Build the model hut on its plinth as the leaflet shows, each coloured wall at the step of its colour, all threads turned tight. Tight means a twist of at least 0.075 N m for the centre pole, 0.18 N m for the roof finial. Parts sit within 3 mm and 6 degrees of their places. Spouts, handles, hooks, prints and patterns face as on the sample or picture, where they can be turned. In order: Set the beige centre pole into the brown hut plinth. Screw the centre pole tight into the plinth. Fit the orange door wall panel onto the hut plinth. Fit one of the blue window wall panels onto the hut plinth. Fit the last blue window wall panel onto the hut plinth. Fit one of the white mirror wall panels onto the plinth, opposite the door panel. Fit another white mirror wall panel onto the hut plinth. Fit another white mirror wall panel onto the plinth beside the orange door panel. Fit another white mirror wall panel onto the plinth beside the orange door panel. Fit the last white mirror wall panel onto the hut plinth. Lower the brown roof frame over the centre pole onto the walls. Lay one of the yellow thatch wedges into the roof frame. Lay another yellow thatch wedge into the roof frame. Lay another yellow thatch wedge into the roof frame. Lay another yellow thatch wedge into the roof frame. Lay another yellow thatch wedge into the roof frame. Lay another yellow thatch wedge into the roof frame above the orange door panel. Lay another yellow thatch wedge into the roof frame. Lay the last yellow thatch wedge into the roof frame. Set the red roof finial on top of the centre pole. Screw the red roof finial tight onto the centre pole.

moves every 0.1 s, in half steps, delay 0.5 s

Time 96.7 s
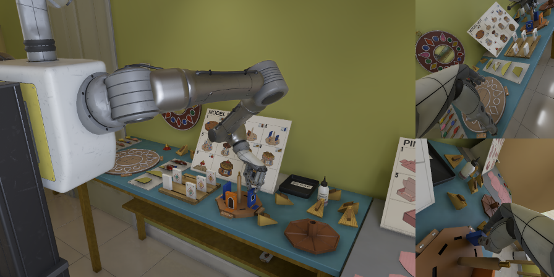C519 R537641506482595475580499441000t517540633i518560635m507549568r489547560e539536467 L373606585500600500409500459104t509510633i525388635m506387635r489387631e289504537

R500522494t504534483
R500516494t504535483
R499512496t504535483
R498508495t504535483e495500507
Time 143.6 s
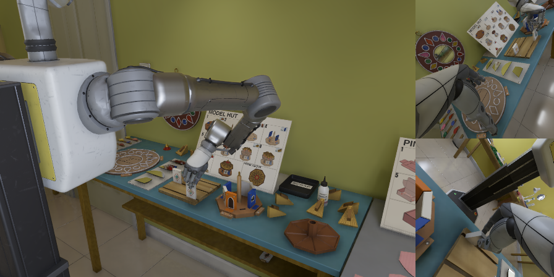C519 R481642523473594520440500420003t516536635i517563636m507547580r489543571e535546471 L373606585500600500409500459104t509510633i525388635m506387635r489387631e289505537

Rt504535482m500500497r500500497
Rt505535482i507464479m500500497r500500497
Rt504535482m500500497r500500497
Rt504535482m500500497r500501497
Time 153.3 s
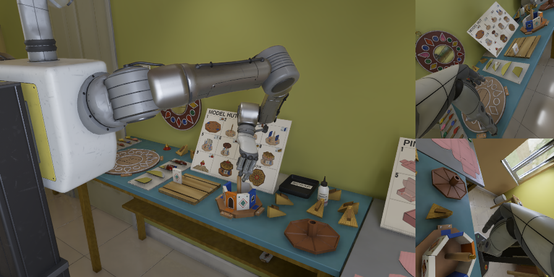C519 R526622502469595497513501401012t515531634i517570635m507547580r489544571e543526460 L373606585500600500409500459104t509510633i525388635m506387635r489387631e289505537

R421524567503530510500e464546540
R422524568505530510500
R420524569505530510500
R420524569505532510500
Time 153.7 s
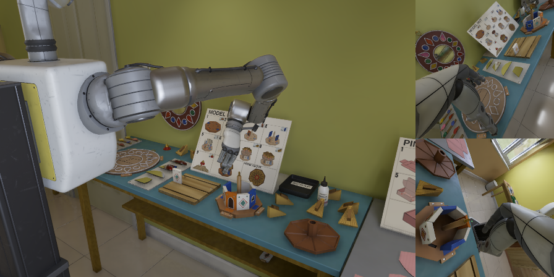C519 R512623516463593502495500400012t515531634i517570635m507547580r489544571e538532468 L374606585500600500409500459104t509510633i525388635m506387635r489387631e289505537

R418526568507532511500
R421524567507530511500
R425522562507528509500
R433520557506526506500
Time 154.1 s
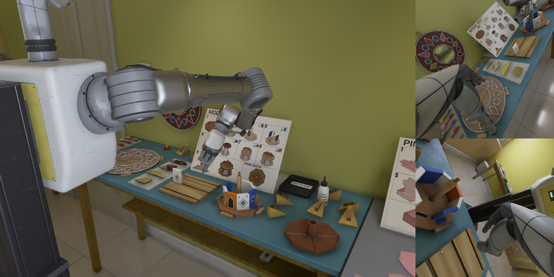C519 R494627531458590511473499404012t515531634i517570635m507547580r489544571e531541478 L373606585500600500409500459104t509510633i525388635m506387635r489387631e289505537

R449516541507520505500
R468510525505514504500
R486506510
hold
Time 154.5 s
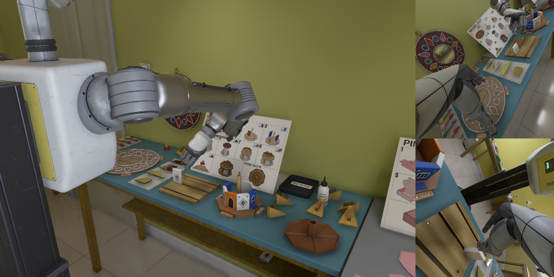C519 R475633549455586524451499413012t515531634i517570635m507547580r489544571e523552484 L373606585500600500409500459104t509510633i525388635m506387635r489387631e289505537

hold
hold
R499512496502500501500
R498524493504500499500
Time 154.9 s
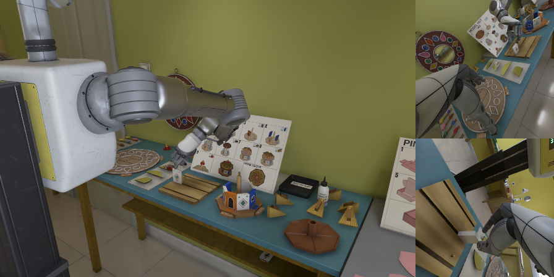C519 R465636557456584532440499420012t515531634i517570635m507547580r489544571e517558487 L373606585500600500409500459104t509510633i525388635m506387635r489387631e289505537

R498526493
R500520494
R501510496
R501502498
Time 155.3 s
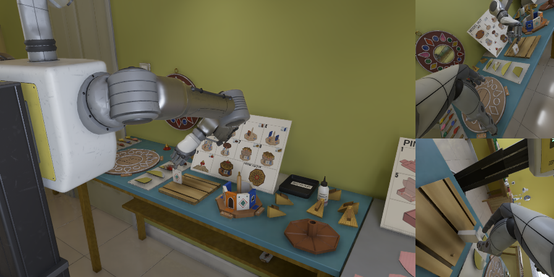C519 R465636557456584533440500420012t515531634i517570635m507547580r489544571e516558488 L373606585500600500409500459104t509510633i525388635m506387635r489387631e289505537

hold
hold
Rt500501500
Rt501504500i500497500
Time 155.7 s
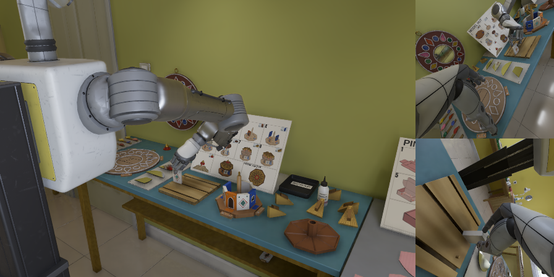C519 R465642557456583534440501420012t515531634i517570635m507547580r489544571e515562487 L373606585500600500409500459104t509510633i525388635m506387635r489387631e289505537

Rt501504500
Rt501504500i500497500
Rt501504500i500497500
Ri500497500
Rt500503500i500496500
Rt500503500i500496500
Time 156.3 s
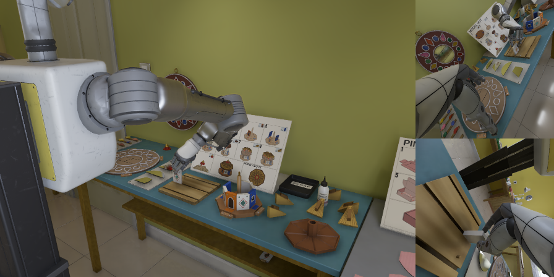C519 R465642557456583534440501420010t516532634i517570635m507547580r489544571e515562487 L373606585500600500409500459104t509510633i525388635m506387635r489387631e289505537

Rt500503500i500496500
Rt500505498i501495498
Rt502519492i504481492m500500498r500500498
Rt504532484i506469484m500500496r500500497
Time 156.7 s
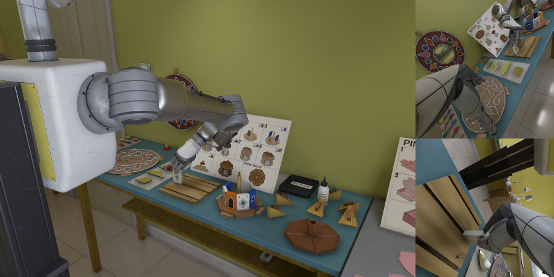C519 R465642557456583534440501420004t516537634i517566635m507547580r489544571e515562487 L373606585500600500409500459104t509510633i525388635m506387635r489387631e289505537

Rt504536482i506466481r500500497
Rt504534483m500500497r500500497
Rt504534483m500500497r500500497
Rt504534483m500500497r500500497
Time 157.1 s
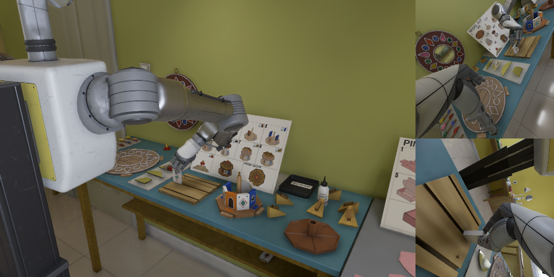C519 R465642557456583534440501420000t517539634i517563635m507547580r489544571e515562487 L373606585500600500409500459104t509510633i525388635m506387635r489387631e289505537

R501494496t504534483m500500497r500501497
R501480496t504534483m500500497r500501497
R504466495500504500500t504534483m500500497r500501497
R520464486500524500500t504533483m500500497e547470470
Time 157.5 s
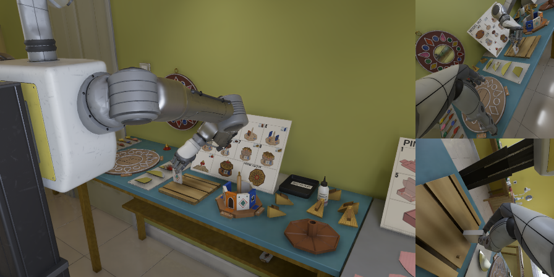C519 R465642557456583534440501420000t517541633i518562635m507547576r489544567e515562487 L373606585500600500409500459104t509510633i525388635m506387635r489387631e289505537

R536472477500546500500t504533483m500501497r500501498e573474439
R549478471501562503500t504534483e586480416
R554482468501568503500t504533483m500501499r500501499
R554484468501572503500t504533483
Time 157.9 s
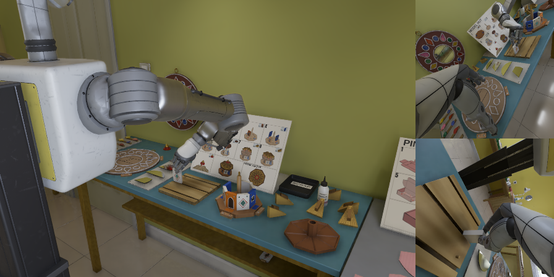C519 R465640557456583534440501420000t517541633i518562635m507547572r489545563e516561487 L373606585500600500409500459104t509510633i525388635m506387635r489387631e289505537

R553484470501572503500t504533483
R551486470502572501500t504533483
R553486472502572501500t504533483
R553484472501572503500t504533483
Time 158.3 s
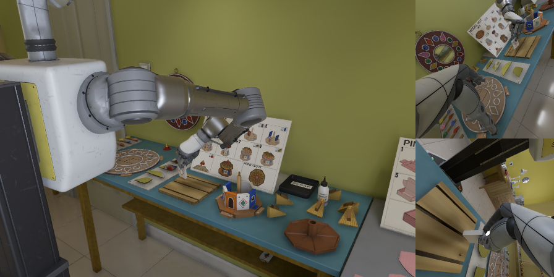C519 R472635554469584545419501441000t517541633i518562635m507548568r489546561e530554475 L373606585500600500409500459104t509510633i525388635m506387635r489387631e289505537

R552484474502570501500t504533483
R551486476502570501500t504533483
R552484478502572501500t504533483
R554484479500572500500t504533483
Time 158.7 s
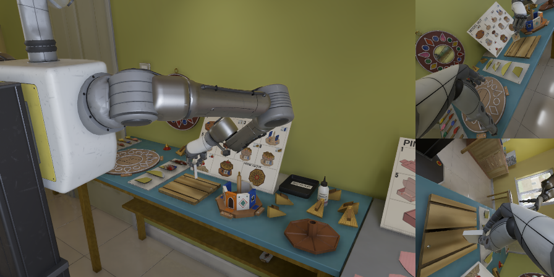C519 R483632549492583555401501484000t517541633i518562635m507549568r489546560e543549456 L373606585500600500409500459104t509510633i525388635m506387635r489387631e289505537

R554484479501572498500t504533483
R555486477501572498500t504533483
R554488479499570497500t504533483e492494516
R554498481499568497500t505533483e495514513
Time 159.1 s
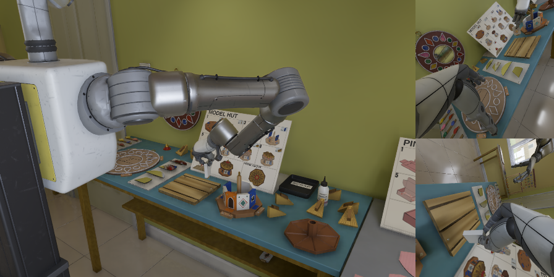C519 R497629543524583550410500543000t517541633i518562635m507549568r489546560e548537449 L374606585500600500409500459104t509510633i525388635m506387635r489387631e289505537

R547514481499560497500t505533483e493526519
R530526487501540498500t505533483e491532520
R515532495501518498500t505533483
R505522498501506498500t505533483
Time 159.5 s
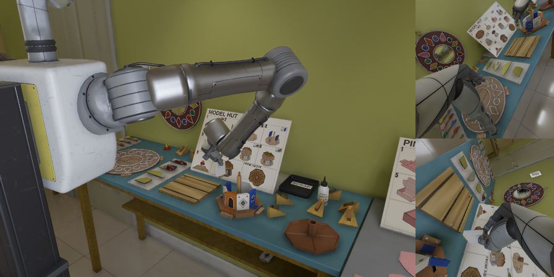C519 R510626538545583531444499583000t517542633i518562635m507549568r489546560e547526453 L373606585500600500409500459104t509510633i525388635m506387635r489387631e289505537

R500506500t505533483
Rt505533483
Rt505533483
R499502496t505533483
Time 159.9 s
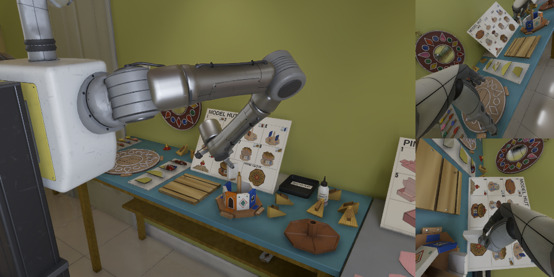C519 R520628534554583509483500599000t517542633i518562635m507549568r489546560e546530455 L374606585500600500409500459104t509510633i525388635m506387635r489387631e289505537

R502512484t505533483
R503524474502498501500t505533483
R505528470503498503500t505533483
R505526470t505533483
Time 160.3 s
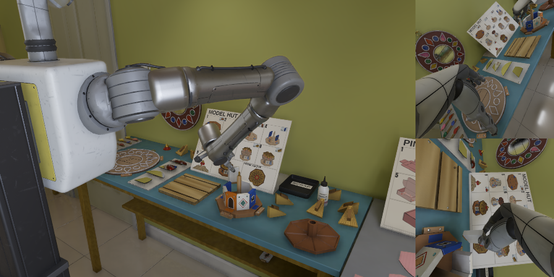C519 R521631534555583508486500599000t517542633i518562635m507549568r489546560e545532456 L373606585500600500409500459104t509510633i525388635m506387635r489387631e289505537

R503516480t505533483
Rt505533483
Rt505533483
Rt505533483
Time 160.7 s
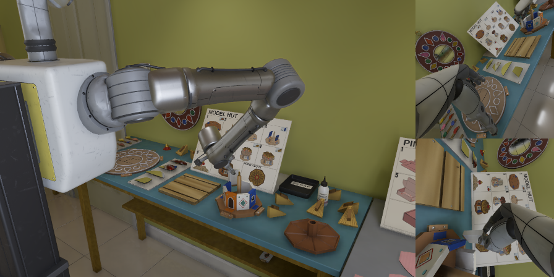C519 R521633532555583508486500599000t517542633i518562635m507549568r489546560e546535454 L373606585500600500409500459104t509510633i525388635m506387635r489387631e289505537

Rt505533483
R501498492t505533483
R503498486502502501500t505533483
R503498486t505533483e501498496
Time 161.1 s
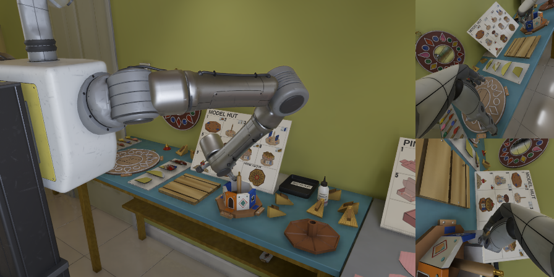C519 R521638528554584510485498599000t517542633i518562635m507549568r489546560e547538451 L374606585500600500409500459104t509510633i525388635m506387635r489387631e289505537

R502498488t505533483
R500500494t505533483
R501504496t505533483i507466481
R501506498t505533483
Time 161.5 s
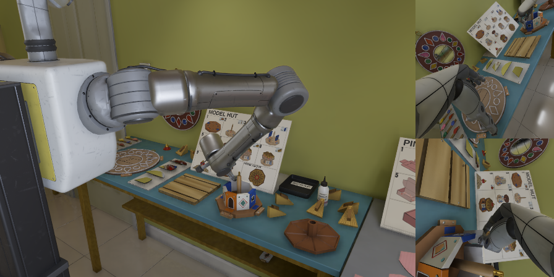C519 R521638528554584510485498599000t517542633i518562635m507549568r489546560e547538450 L373606585500600500409500459104t509510633i525388635m506387635r489387631e289505537

R501508498t505533483
R501506498t505533483
R499506497t505533483
R499506497t505533483
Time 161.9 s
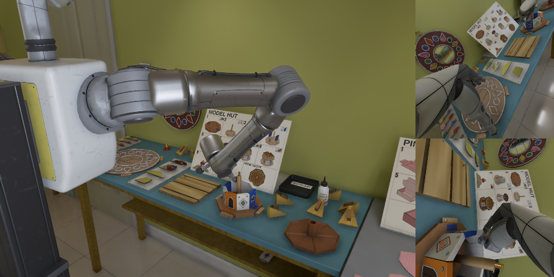C519 R522638525554584510486498599000t517542633i518562635m507549568r489546560e548538449 L374606585500600500409500459104t509510633i525388635m506387635r489387631e289505537

R499504497t505533483
Rt505533483
R501502498t505533483
Rt505533483
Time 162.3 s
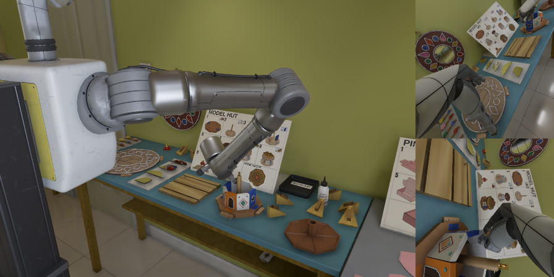C519 R522639525554584510486498599000t517541633i517562635m507549568r489546560e548539449 L374606585500600500409500459104t509510633i525388635m506387635r489387631e289505537

Rt505533483
R501502496t505533483
R503506497t505533483
R503512497t505533483
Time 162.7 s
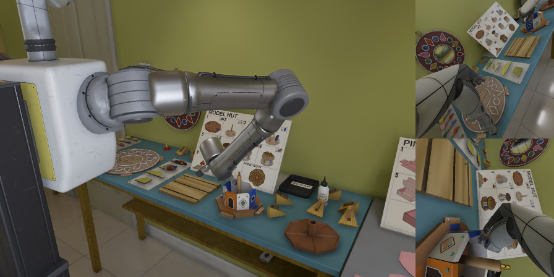C519 R521640525554584510486498599000t517541633i517562635m507549568r489546560e548540450 L373606585500600500409500459104t509510633i525388635m506387635r489387631e289505537

R501516498t505533483
R501518496t505533484
R503518497t505533484
R503518497t505533484
R502522494t505533484
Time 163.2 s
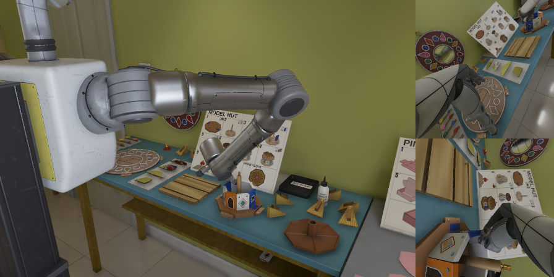C519 R522641525554584510486498599000t517542633i517562635m507549568r489546560e548541450 L373606585500600500409500459104t509510633i525388635m506387635r489387631e289505537

R502524494t504534482i507466481e495514507
Rt504534482e495512509
R502522494t504534482
R502516494t504533483
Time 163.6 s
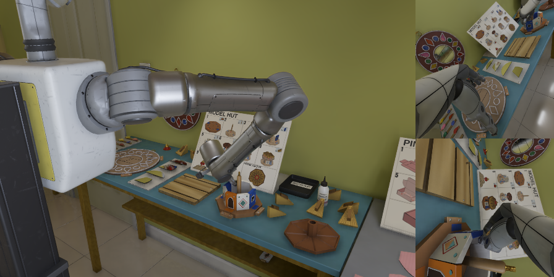C519 R522642526554583510486497599000t517542633i517562635m507549568r489546560e547542450 L373606585500600500409500459104t509510633i525388635m506387635r489387631e289505538

R502512494t504533483
R502508494t504533483
R502506494t504533483
Rt504533483
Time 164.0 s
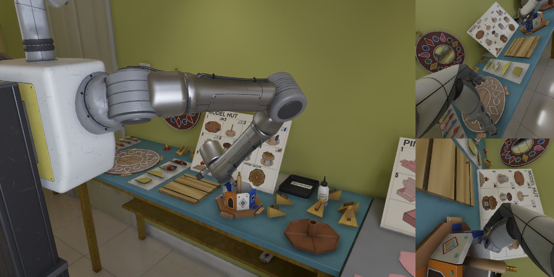C519 R522642526555583510486497599000t517542633i517562635m507549568r489546560e547542450 L373606584500600500409500459104t509510633i525388635m506387635r489387631e289504538

Rt504533483
Rt504533483
Rt504533483
Rt503526488i505474487
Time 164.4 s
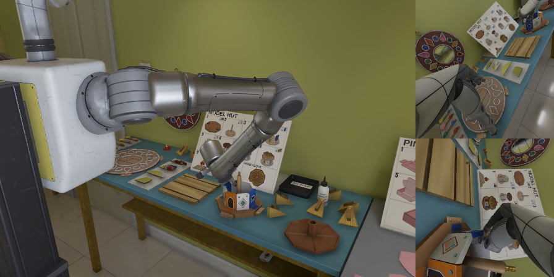C519 R522642526554583510486497599000t517542633i517562635m507549568r489546560e547542450 L373606585500600500409500459104t509510633i525388635m506387635r489387631e289505538

Rt501509497i502491497
Rt500499500i500501500
hold
Rt500499500
Ri500500499
Rt500498500i500502500
Rt498492500i499507500m500499503r500499503
Rt498487500i499512500m500497505r500498506
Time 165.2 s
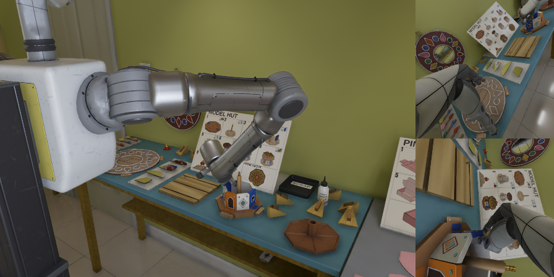C519 R522642526554584510486497599000t517541633i518563635m507549568r489546560e547542450 L373606585500600500409500459104t509510633i525388635m506387635r489387631e289505538

Rt498487501i499512501m500499508r500497507
Rt498488501i500511501m500500505r500499506
Ri500506500m499501506r500500505
Ri500502500r500500503
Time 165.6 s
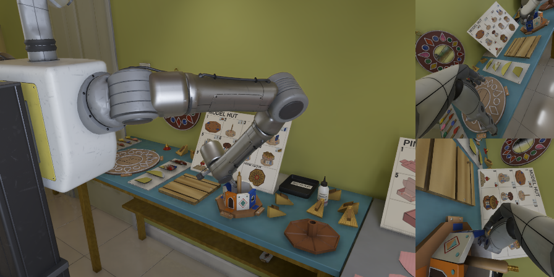C519 R522643525554584510486498599002t517539633i517565635m507549568r489546560e547542450 L373606585500600500409500459104t509510633i525388635m506387635r489387631e289505537

Rm500500503
hold
Rm500500501
hold
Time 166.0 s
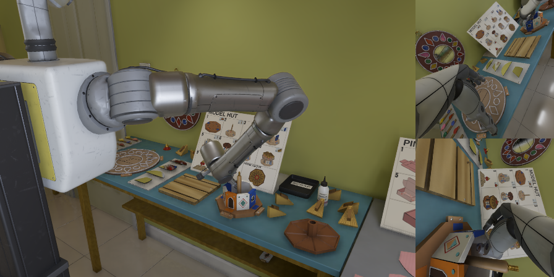C519 R522643525554584510486498599020t514526634i516578635m507546575r489543567e547542450 L374606585500600500409500459104t509510633i525388635m506387635r489387631e289505537

hold
R501496498
R501482498
R499462497
R499442497e506454494
R499428497e505442493
R501420498e504438489
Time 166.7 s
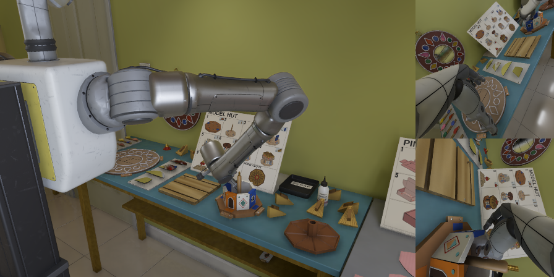C519 R522643525554584510486498599028t513520634i516582636m507547580r489543571e547542450 L374606585500600500409500459104t509510633i525388635m506387635r489387631e289505537

R501418496500502500500e503438486
R512424485499510502500e504444476
R528434470499520508500e509446458
R551464446499536515500e512466443
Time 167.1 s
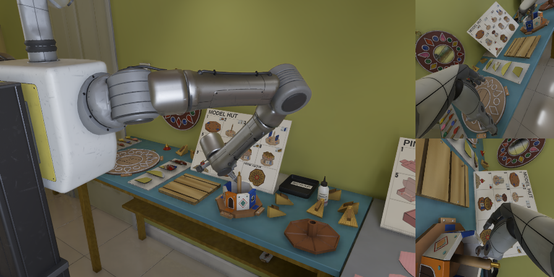C519 R522634525554584510486497599028t513520634i516582636m507547580r489543571e548537449 L374606585500600500409500459104t509510633i525388635m506387635r489387631e289505537

R571496428500550519500e513490435
R579518418503556520500e512504432
R579524418505556521500e511504429
R579528418506554519500e509506427
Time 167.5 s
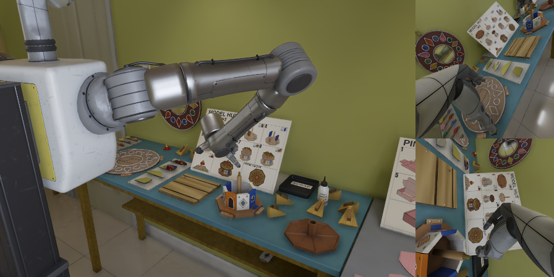C519 R523617523553585507491498600028t513520634i516582636m507547580r489543571e549524444 L373606585500600500409500459104t509510633i525388635m506387635r489387631e289505537

R579530416508556520500e504508429
R577530415510556519500e501506432
R577528415511556517500
R577528415514554516500
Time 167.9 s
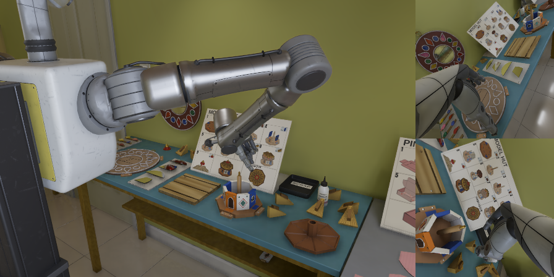C519 R538617508539591491527498596028t513520634i516582636m507547580r489543571e552519430 L374606585500600500409500459104t509510633i525388635m506387635r489387631e289505537

R575530414514554514500
R575530414517554511500e493504449
R574532414518554509500e493504455
R565538421516550508500e494512468
